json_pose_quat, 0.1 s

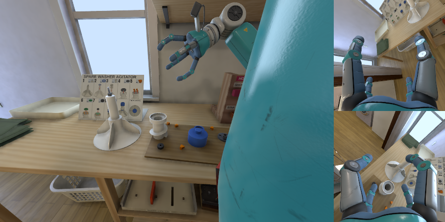R 324 -399 354, 57 64 -52, 60 -75 -26, 94, tips 0 -55 124, 53 0 124, 0 53 124, -53 0 124. L 382 254 458, 70 -53 -48, -66 -73 -15, 126, tips 0 73 123, 73 0 123, 0 -73 123, -73 0 123. Base. Head -57 26. Camera 126 -77 369, 50 -75 -43, -83 -55 0
{"right": {"position": [0.324, -0.399, 0.354], "rotation": [0.268, -0.841, -0.228, -0.410], "gripper": 0.094, "thumb": [0.000, -0.055, 0.124], "index": [0.053, 0.000, 0.124], "middle": [0.000, 0.053, 0.124], "ring": [-0.053, 0.000, 0.124]}, "left": {"position": [0.382, 0.254, 0.458], "rotation": [0.119, 0.789, -0.344, 0.494], "gripper": 0.126, "thumb": [0.000, 0.073, 0.123], "index": [0.073, 0.000, 0.123], "middle": [0.000, -0.073, 0.123], "ring": [-0.073, 0.000, 0.123]}, "base": [0.000, 0.000, 0.000], "head": [-0.987, 0.449]}

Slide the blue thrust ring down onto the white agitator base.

{"right": {"position": [0.306, -0.445, 0.326], "rotation": [0.263, -0.860, -0.148, -0.412], "gripper": 0.096, "thumb": [0.000, -0.054, 0.124], "index": [0.055, 0.000, 0.124], "middle": [0.000, 0.055, 0.124], "ring": [-0.055, 0.000, 0.124]}, "left": {"position": [0.382, 0.254, 0.457]}}
